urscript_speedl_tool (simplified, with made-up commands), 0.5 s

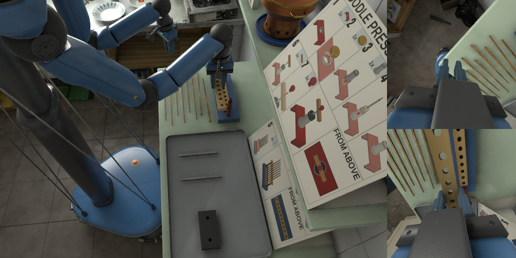R 78 821 763, 0 100 0, 100 0 9, 29. L -121 870 1019, 7 100 5, 59 0 -81, 16. Base. Camera 978, -2 83 56, 100 2 0

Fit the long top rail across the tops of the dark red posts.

right: speedl(in_tool([0.032, 0.032, -0.002, 0.00, 0.00, 0.00]), a=5)
right: rq_move(255)
left: speedl(in_tool([0.000, 0.000, 0.000, 0.00, 0.00, 0.00]), a=5)
left: rq_move(212)
set_base([0.000, 0.000, 0.000])
